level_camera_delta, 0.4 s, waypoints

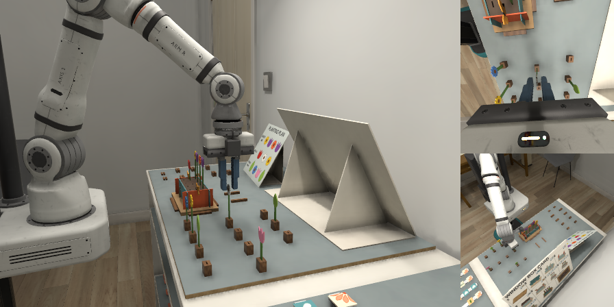R -6 241 777, 0 100 0, 96 0 29, 16. Camera 359, 0 21 98, 100 1 0

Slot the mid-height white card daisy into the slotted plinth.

R500502500500500500484
